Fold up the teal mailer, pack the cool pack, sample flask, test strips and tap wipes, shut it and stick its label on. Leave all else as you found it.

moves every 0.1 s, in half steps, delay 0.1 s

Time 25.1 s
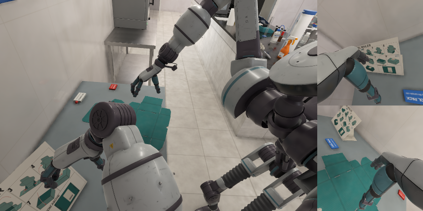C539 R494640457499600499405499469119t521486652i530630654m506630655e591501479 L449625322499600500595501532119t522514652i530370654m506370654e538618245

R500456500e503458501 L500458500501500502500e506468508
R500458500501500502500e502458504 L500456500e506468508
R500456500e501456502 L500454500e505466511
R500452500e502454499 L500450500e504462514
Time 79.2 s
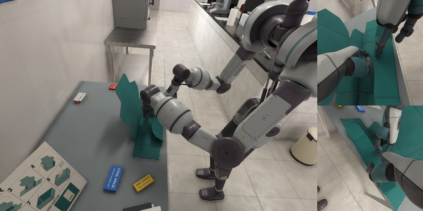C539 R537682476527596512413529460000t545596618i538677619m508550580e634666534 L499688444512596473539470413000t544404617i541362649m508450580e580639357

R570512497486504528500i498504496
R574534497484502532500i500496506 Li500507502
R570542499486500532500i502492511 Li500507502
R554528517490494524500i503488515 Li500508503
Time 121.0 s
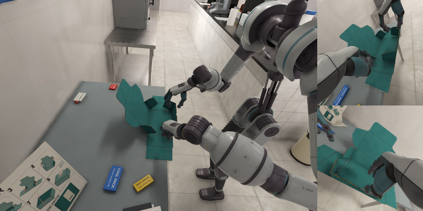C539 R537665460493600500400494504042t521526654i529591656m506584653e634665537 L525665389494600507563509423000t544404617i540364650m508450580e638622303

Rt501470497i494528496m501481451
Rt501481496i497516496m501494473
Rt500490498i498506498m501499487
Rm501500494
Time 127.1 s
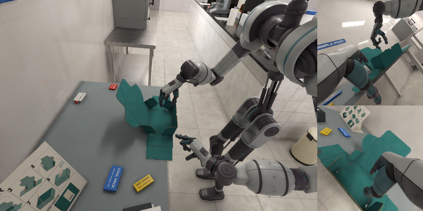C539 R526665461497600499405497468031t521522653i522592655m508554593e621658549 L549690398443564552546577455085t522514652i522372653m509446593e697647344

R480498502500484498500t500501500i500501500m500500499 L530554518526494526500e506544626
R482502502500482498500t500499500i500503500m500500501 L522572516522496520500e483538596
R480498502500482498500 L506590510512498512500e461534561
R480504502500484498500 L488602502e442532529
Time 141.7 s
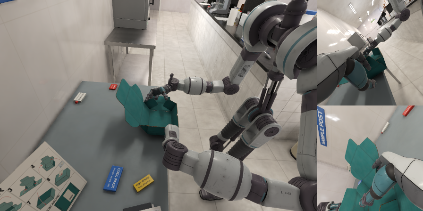C539 R509672483495494400402521504079t521491653i522626654m509554593e652667534 L525671396488589544496544410023t521472654i522412655m509446593e630628309

R500510500i499500500
R502510500i498500500
R510510500i497500500
R520510500i496499500
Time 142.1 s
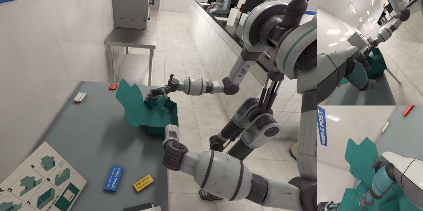C539 R509673483495494400402520504080t521490653i524627654m509554593e652667533 L525671396488589544496544410023t521472654i522412655m509446593e630628309

R526508498
R526508498i494500499
R524506498
R524506498i493501498
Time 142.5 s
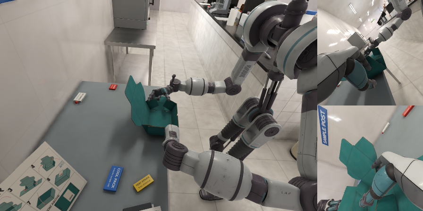C539 R513673483495495400402518504079t521490653i525625655m509554593e656667533 L525671396488589544496544410023t521472654i522412655m509446593e630628309

R524508500i492502498
R524508500
R524510500
R522510500i493504498
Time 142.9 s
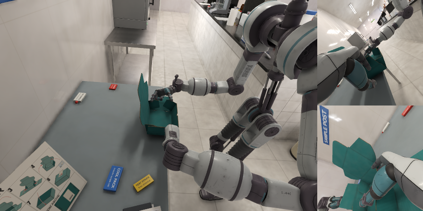C539 R518673483495495400402518504078t521490653i522624654m509554593e661667533 L525671396488589544496544410023t521472654i522412655m509446593e630628309

R520510500
R520512500i494504497
R514514500498500498500
R508518502500500500500i496502498
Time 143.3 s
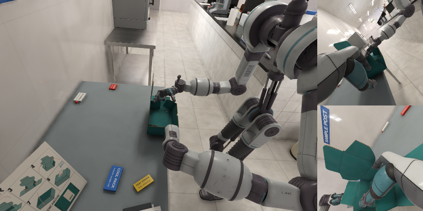C539 R523673482495495400402518504080t521490653i520627653m509554593e665666532 L525671396487589544496544410023t521472654i522412655m509446593e630628309

R502516502500500500500
hold
Ri495507496
Ri494507496
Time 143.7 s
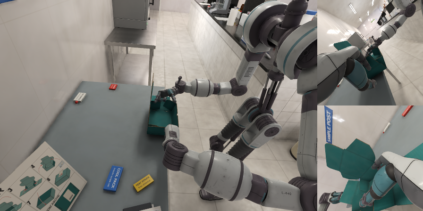C539 R524674482495495400401514504078t521490653i522623655m509554593e666667531 L525671396488589544496544410023t521472654i522412655m509446593e630628309

R500510500498500494500t501504501i497502499
R500514502498500500500t501508501i499496500
R500518502498500508500t500511501i499493500e498502496
R498518500500500510500t500511500i498491499e494500502
R496516502500500508500t500510500e492500508
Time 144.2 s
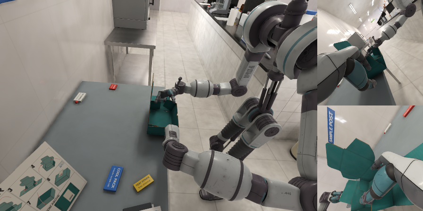C539 R524676482495495400401510504067t522498654i524617657m509554593e665667529 L525671396488589544496544410023t521472654i522412655m509446593e630628309

R494514502t497510499i497497498e492500506
R494514502t495504500i498498499e494500502
R492512500t494504500i498497500e494500498
R492512500t494505500i498498500e494502496
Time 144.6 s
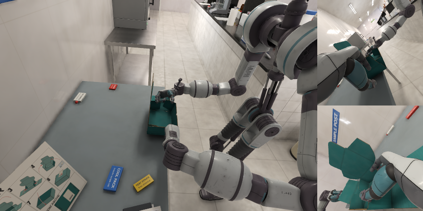C539 R523676483496495400400506504052t527507653i524606655m509554593e664667531 L525671396487589544496544410023t521472654i522412655m509446593e630628309

R492514500498502500500t494504500e494502494
R494514500t494504500e494502494
R494512500498500500500t494512500i498490499m500500498e494502492
R494514500500500500500t495523498i500480497m500499496e492504492
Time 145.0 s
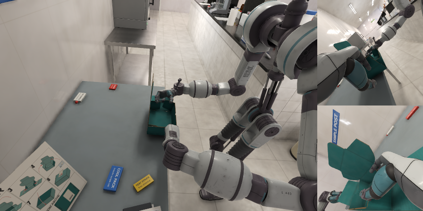C539 R522676483495495400400505504047t528510654i524600655m509554593e663667531 L525671396487589544496544410023t521472654i522412655m509446593e630628309

R492514498500500502500t495525497i500482497m500499496e492504492
R494512498t494512498i499496499m500500496
R496510500498500500500t494496500i497507501m500500496
R496510500498500500500t495490501i497511501m500500496
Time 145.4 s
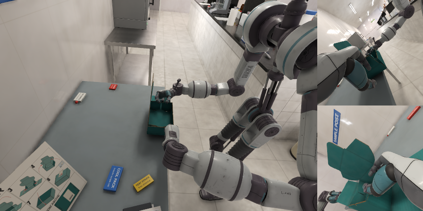C539 R520677483496495400400503504016t527532652i525583653m509554589e661667530 L525671396488589544496544410023t521472654i522412655m509446593e630629309

R496512500t495489501i497512501m500500496
R496512500t495490501i497512501m500500496
Rt495492500i497511500m500501497
Rt495494500i498509500m500501500
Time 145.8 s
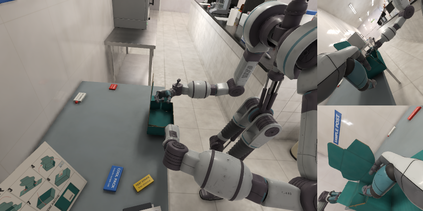C539 R520677483496495400400502504030t527522653i524591655m509554583e661668530 L525671396487589544496544410023t521472654i522412655m509446593e630628309

R498514500t495495500i498508500m500500503
Rt495495500m500499504
Ri497507500m500499504
Rt494496500m500500504
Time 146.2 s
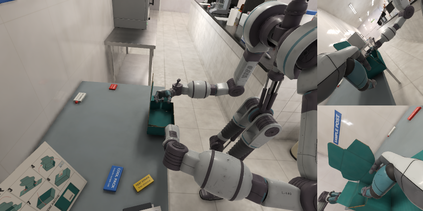C539 R520677483496495400400502504037t527518653i524595655m509554585e660668530 L525671396487589544496544410023t521472654i522412655m509446593e630629309

hold
Rm500500502
Ri497507500m500500502
L498500504
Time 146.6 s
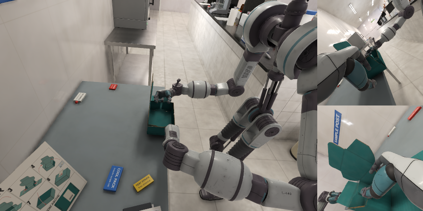C539 R520677483496495400400502504039t527516654i524596655m509554589e660668530 L525671396487589544496544410023t521472654i522412655m509446593e630629309

Ri497506499 L498494518e492496498
Rm500500501 L498488532
L499484540496500500500
Rm500500501 L501484542494500500500
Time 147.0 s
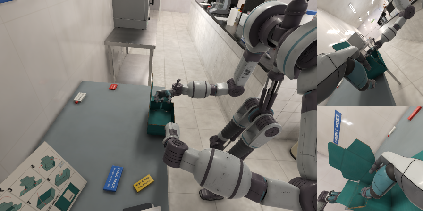C539 R520677483496495400400502504039t528515654i524596655m509554590e660668530 L525670399488589544496544410023t521472654i522412655m509446593e629628309

L499482542494502500500
L499484542494500500500
L499486542494500500500
L499492542494500498500
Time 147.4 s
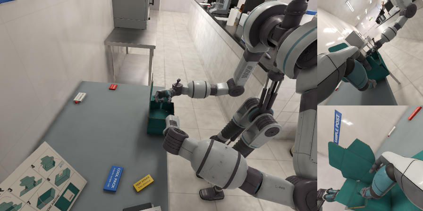C539 R520677483496495400400502504040t528515654i524597655m509554590e660668530 L525666408488591540496540408023t521472654i522412655m509446593e625628310

L497494544494502498500
L497496546494502498500
L497502544494500498500i500499500
L497508542
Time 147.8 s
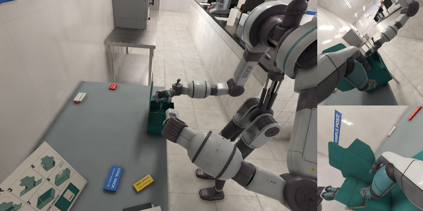C539 R520677483496495400400502504040t528515654i524597655m509554590e660668530 L526664416489593536496535407022t521472654i522412655m509446593e620630313

L499514542496500500500
L499518542
L497524540498500500500i499495501
L493528536498500498500
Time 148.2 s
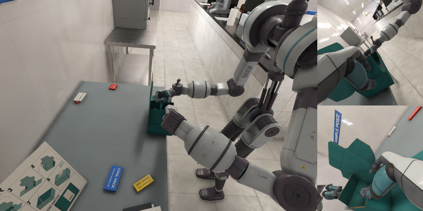C539 R520677482496495400400502504040t528515654i524597655m509554590e660668530 L526667425489594533496532405021t521472654i523416654m509446593e616633317

L486536526502502496500i499494501
L482538516502502494500i499495500
L484536508490502492500
L486528508474502492500
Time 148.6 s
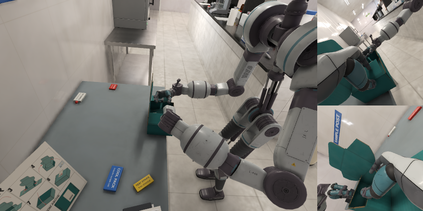C539 R520677482496495400400502504040t528515654i524597655m509554591e660668530 L524673430492594533496533406025t521474654i522410655m509446593e613637323

L490524510464502497500i500501500
L494522510460500501500t500496499
L498522510460500501500t501492498i501505499m500500499
L498520510460500501500t501489498i501509499m500501496
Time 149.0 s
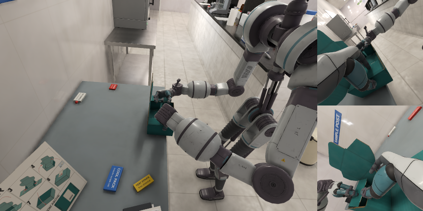C539 R520677483496495400400502504040t528515654i524597655m509554590e660668530 L522678431495599512495512401025t521473654i522409655m509446593e604635325

L498524510460500503500i501508499
L500526510460500503500t501490499m500500496
L500526508460500501500m500500496
L498528510460500501500t501488498i501504499m500500496
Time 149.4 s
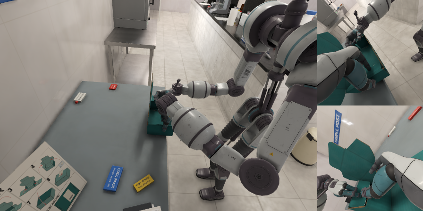C539 R520677482496495400400502504040t528515654i524597655m509554591e660668530 L522682431494599485496484401019t521471653i523416654m509447589e594633331

L498530508460500503500t501491498i500501500m500500496
L498528508464500503500t500493499i499497501m500500496
L500520508476500500500t500495499i499495501m500499497
Li499496501m500499499
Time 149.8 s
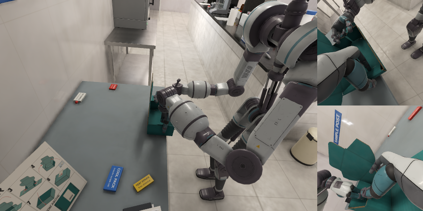C539 R520677482496495400400502504040t528515654i524597655m509554591e660668530 L522686430493591459497459409019t522472653i523417654m509446583e586633338

Lt500493500m500499502
L498508504t500489499i500502499m500500503
Lt501486499i501505499m500499500
Lt501482497i501508498
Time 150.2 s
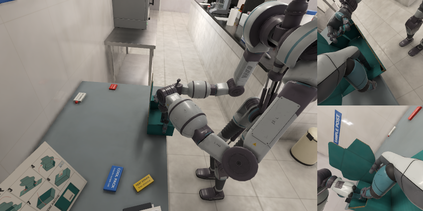C539 R520677482496495400400502504040t528516654i524597655m509554591e660668530 L522687431493589456496456410026t521476653i522413654m509445584e584633340

L498508502t502474495i502516496m500500499
Lt502474495
L500508502t502476495i502512497
L500510500i502513497
